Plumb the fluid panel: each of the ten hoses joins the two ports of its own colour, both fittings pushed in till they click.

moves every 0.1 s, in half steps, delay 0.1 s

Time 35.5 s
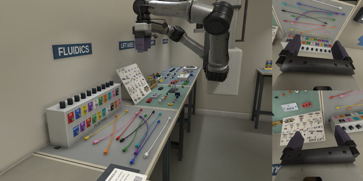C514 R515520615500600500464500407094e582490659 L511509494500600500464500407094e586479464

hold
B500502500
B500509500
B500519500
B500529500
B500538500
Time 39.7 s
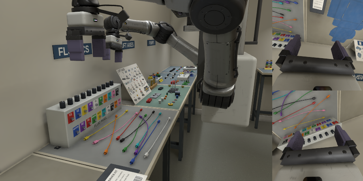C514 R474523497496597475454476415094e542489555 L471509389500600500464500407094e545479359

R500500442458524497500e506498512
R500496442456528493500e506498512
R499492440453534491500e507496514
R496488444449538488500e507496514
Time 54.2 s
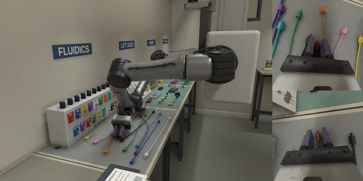C514 R510616586524557578595500470028e542532589 L477616480477558422404500528022e486532458

R500500500500500500472 L500500500500500500478
hold
hold
hold
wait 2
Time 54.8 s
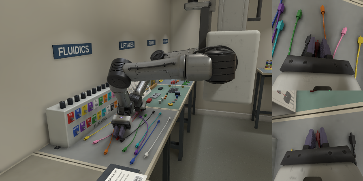C514 R510616586525557578595500470015e542532589 L477616480477558422404500528015e486532458

hold
hold
R503480496 L503480496
R507458492 L507460492500502500500
R516440483500502500500 L512442485
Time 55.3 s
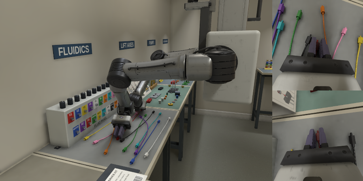C514 R511615586525557578595500470013e542531590 L478615480477558422404500528013e486531457

R525436474 L519436477
R537446463 L531444464
R546460454500502500500e503486505 L539460453498502501500e488458468
R555478445500504500500e495488496 L544478446e491468469
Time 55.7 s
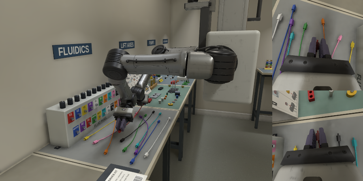C514 R515603581525557578595500470013e544524593 L481603475476558422404500529013e483521451

R559492443e490498489 L546490445499502498500
R558500441501504497500e489514488 L546500445499502498500
R558504441e487520484 L546504445
R558508441500504500500e476504470 L546506445500502500500
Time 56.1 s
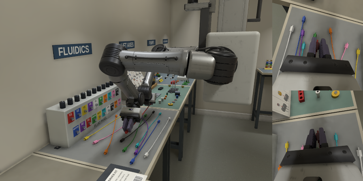C514 R527600569526557578595500468013e543523592 L491600464475558422405500531013e481517445

R556512442500504500500e473508464 L546512445500502500500
R554516443500504500500e476520467 L547518447500504500500
R553526446 L543526451
R543538458 L535536459
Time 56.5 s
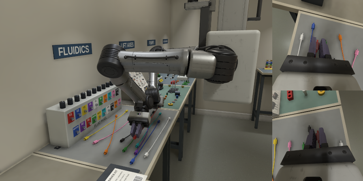C514 R538602557528557577594501466013e538526585 L500602453473558423406500533013e480518441

R531546468500502500500 L526544471
R518546482 L515546481
R511542490 L507542492500502500500
R505532497 L503532496
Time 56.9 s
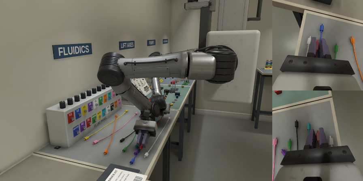C514 R545610550529557577593501464013e536535580 L506610446473558423406500534013e480526439

R500524500500500500513 L502522499500500500513
R498512501 L498512501
L498504501
R500500500
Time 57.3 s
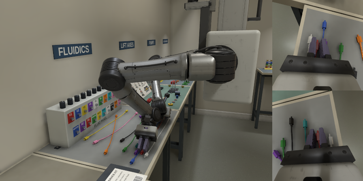C514 R546616550529557577593500464013e536539579 L507615446472558423406500534015e481530440

hold
hold
hold
hold
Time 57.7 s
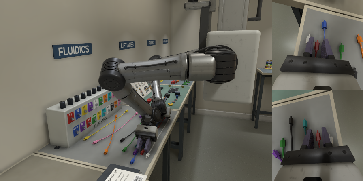C514 R546616550529557577593500464026e536539579 L507615446472557423406500534026e481530440

hold
hold
R499498503
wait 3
R487470502 L492472502
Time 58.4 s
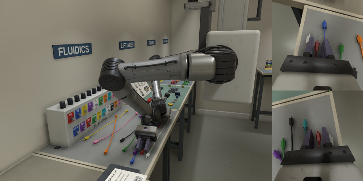C514 R546616550529557577593500464026e536539579 L507615446472557423406500534026e481530440

R471442506500496500500 L482444500500498500500
R438430514500490500500 L460432500500494500500
R407440520500484500500 L440438497500490500500
R386452522500480500500e487436488 L429450498500488500500
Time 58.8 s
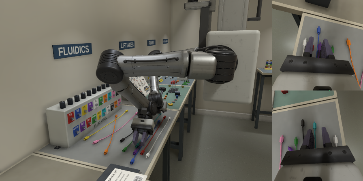C514 R538605552526557578595500469026e536531581 L501605446474558422405500532026e479522437

R376466521500478500500e483446480 L426464500500488500500
R373476520500478500500e484462472 L426476504500488500500e501482479
R372482518500478500510e483476471 L426482504500488500510e501478484
R371488516500478500500e480488465 L426488504500486500500
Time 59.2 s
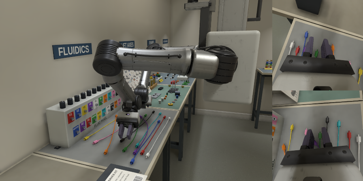C514 R512598556514557581599500483026e533521577 L486598446481558420403500523026e479513429

R372498514500478500500e480498461 L427498506500488500500
R382510511501478502500e479510459 L432508508500490500500
R397524510501480502500e480524461 L443522507500490500500
R428534508500486500500 L460532505e497540504
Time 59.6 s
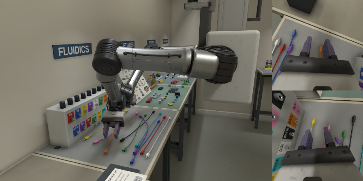C514 R487598559502557582600500497036e529520569 L472598447489558419401501514036e479512428

R453550504498492501500 L475548504498496501500e495560496
R478546500 L489544501
R493540499e499542494 L496536500
R498522501500498500500e505526504 L498518501
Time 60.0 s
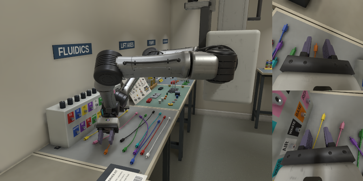C514 R478606560498557582600500502036e527527563 L467607448491557418401501511036e478522428

hold
hold
hold
hold
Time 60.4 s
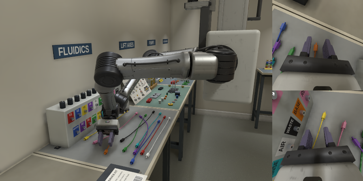C514 R478608560498557582600500503036e527530564 L467608448491557418401500512036e479523429

hold
R500502500 L500500500
R502502499
hold
hold
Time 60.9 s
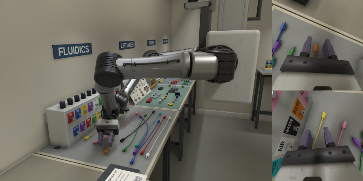C514 R478608560498557582600500503036e527530564 L467608448491557418401500512036e479523429

hold
L500512500503498501492
L500524500
L500532500
L499530503
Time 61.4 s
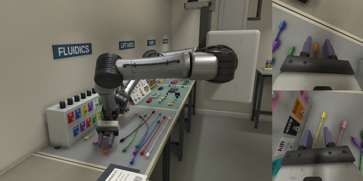C514 R478608560498557582600500503036e527530564 L467610448491558419401500511036e479525429

L501526502
L500520500e502522495
hold
hold
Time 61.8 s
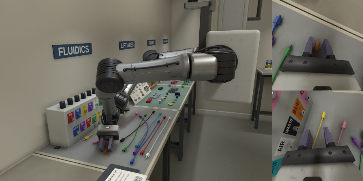C514 R478608560498557582600500503036e527530564 L467616448491558419401500511028e479530430

hold
L500500500500500500472
hold
hold
hold
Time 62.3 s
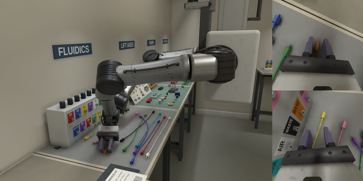C514 R478608560498557582600500503036e527530564 L467616448491558419401500511027e479531429

hold
hold
hold
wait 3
R499500498 L498492487
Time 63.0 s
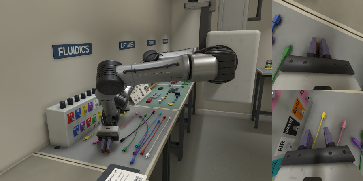C514 R478608560498557582600500503036e527530564 L467616448491558419401500511013e479531429

R497500495 L496486475
R491500473 L493484465
R482500451 L494488462
R477500438 L494492458
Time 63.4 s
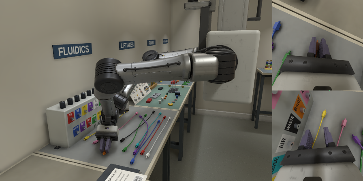C514 R477608556498557582600500503036e527531562 L466614443491558419401500511013e479528425

R478502439 L494494454e500496455
R480502443 L492494450e501504445
R481500449501500502500 L494496449e503502445
R484500456 L494498454
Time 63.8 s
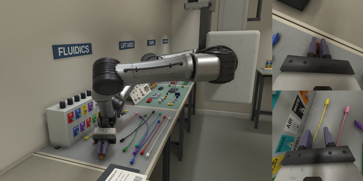C514 R473608544498557582600500503036e524534552 L465612434491558419401500511013e479527416

R487500466 L494498462
R491500478 L495500473
R495500485 L497500481
R496500493 L499500489
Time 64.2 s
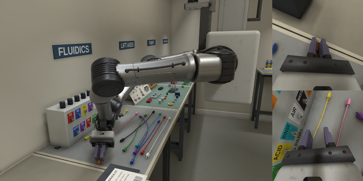C514 R470608538497557582600500503036e523536545 L464612426491558419401500511013e479526408

hold
hold
hold
R496496500500486500526
R490492498500472500500
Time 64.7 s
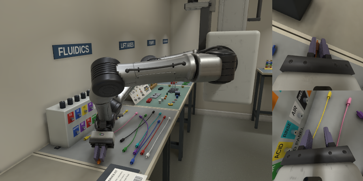C514 R470608537497557582600501503036e523537544 L464612425491558419401500511013e479526407

R486490498500458500500
R481494498500450500500e503482537
R480498497499444498500e510494551
R479500495499444498500e514494554
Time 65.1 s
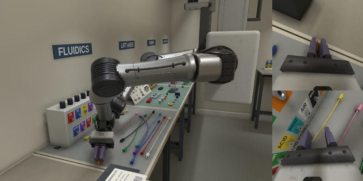C514 R467607537476557578596501529046e523532549 L464612425491558419401500511013e479526407

R479500495500444500500e517496554
R479500495501444502500e514498549
R484502495500448500500e516498548
R487502496500454500500e516504545
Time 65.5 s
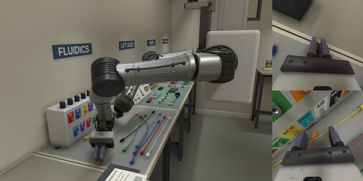C514 R463607535447557563577500564062e526532560 L464612425491558419401500511013e479526407

R487502496500462500500e514504536
R489506497500470500500e512502528
R492506497500478500500e511504521
R495508498500484500500 L500500500
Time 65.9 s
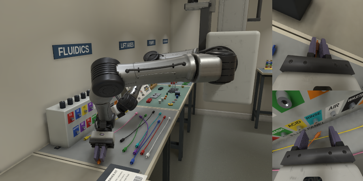C514 R460607534432557546556500583062e529532567 L464612425491558419401500511013e479526407

hold
hold
R500500500
hold
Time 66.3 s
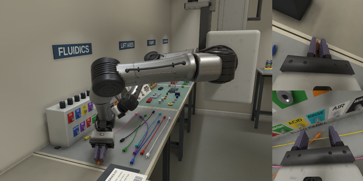C514 R460608534429557541550500587062e530533569 L464612425491558419401500511013e479526408

R500502500500500500494
R493506499500504500500
R487514497500506500500
R484520499500506500500
R487524502500504500500
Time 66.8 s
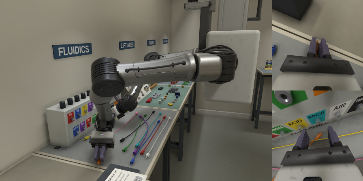C514 R458610534430557542551500586056e529534567 L464612425491558419401500511013e479526408

R492520502
R496516500
R501510502
R505504504
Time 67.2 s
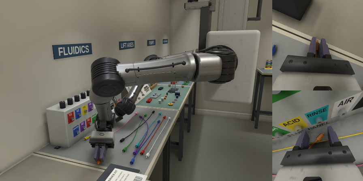C514 R456614534431557544553500585056e529538565 L464612425491558419401500511013e479526408

R505500506
R505500506
R502502504
R501506502
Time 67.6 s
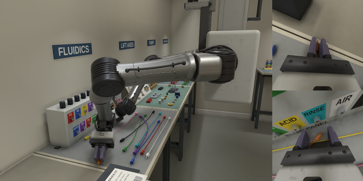C514 R457615535431557544553500585056e529538566 L464612425491558419401500511013e479526408

R500508500
R499508498
R499506498
hold
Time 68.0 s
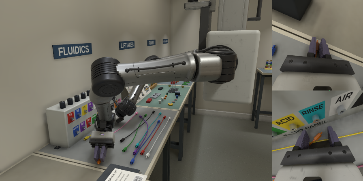C514 R457616535431557544553500585056e529539566 L464612425491558419401500511013e479526408

hold
R502502499500500500460
R502502499500500500460
R502502499500500500460
hold
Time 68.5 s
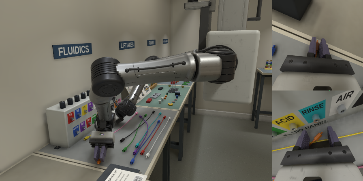C514 R457616535430557544553500585051e529539566 L464612425491558419401500511013e479526408

R501502502499500498460
R500502500499500498462
hold
hold
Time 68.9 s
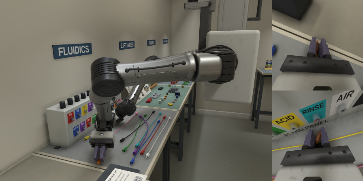C514 R458616535431558543553500585018e529539566 L464612426491558419401500511013e479526408

hold
hold
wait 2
R513488503501504502500 L499488494
R529472499500508500500 L500474496497504499500
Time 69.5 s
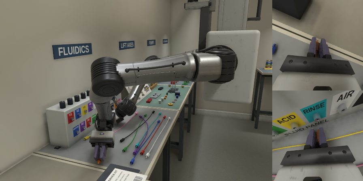C514 R458616535431558543553500585012e529539566 L464612426491559420401500511013e479526408

R544454498502524499500 L499464498498506501500
R550448501502538499500 L496464502498508501500
R549456504503548501500 L496468505498508501500
R544468507501554502500 L498476505498508501500
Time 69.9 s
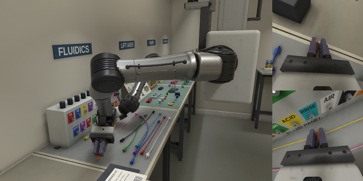C514 R466608534438558553565500576013e529535567 L463606426488558419401500515013e479522406

R542478508500556500500 L499486507500508500500
R541482506500554500500 L496490506500506500500
R543488505502554499500 L496494506500506500500
R545494504502554499500e493508477 L497496508500508500500
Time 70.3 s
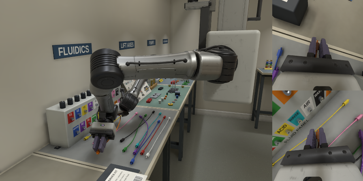C514 R475603535461558572588500547013e528538564 L463602428484558420402500520013e479519406

R548500502500554500500e489494474 L497502508500508500500
R548500502500554500500e486484473 L497504508500508500500
R552508500500554500500e491490478 L496510506500508500500
R553514498500552500500e491494478 L496516506500510500500
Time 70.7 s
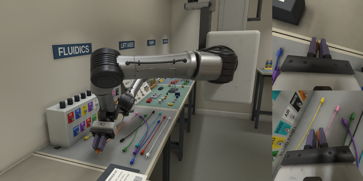C514 R484603536491557581599500511013e527538560 L462602429479558421403500525013e479519407

R551528499500548500500e494500480 L498528505498508501500
R544538498499542498500e496506479 L499540507498508501500e497534511
R531544500499530498500e495508478 L498546505e501546502
R518544500500518500500e495510478 L501546502
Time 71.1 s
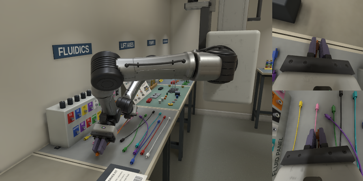C514 R494608536519557580597500476013e525538555 L462608431474557422405500531013e479523410

R508536498500508500500e498512483 L500536500502502499500
R502524499500504500513e503512492 L498524501500502500513
R500512500e500508496 L500514500
L500506500500500500500
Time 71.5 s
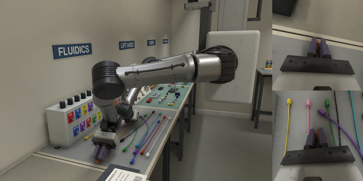C514 R497615535526557578595500468013e525540552 L462615431473557422405500532013e479530411

hold
R500500500
L500498500
hold
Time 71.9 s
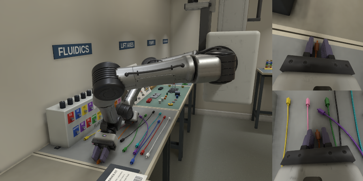C514 R497615535527557578595500468026e525540552 L462616431473557422405500532026e479530411

hold
hold
hold
R499472507 L498472510500508500500
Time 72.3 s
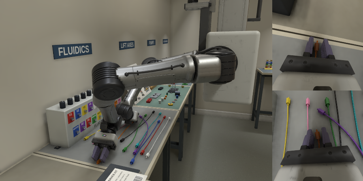C514 R497616535526557578595500468026e525540552 L462616431473557422405500532026e479530411

R498444519500498500500 L497448520500518500500
R496436536 L491442540500534500500
R497448551498498501500 L491456556500548500500
R500462556498496501500 L493470569500556500500
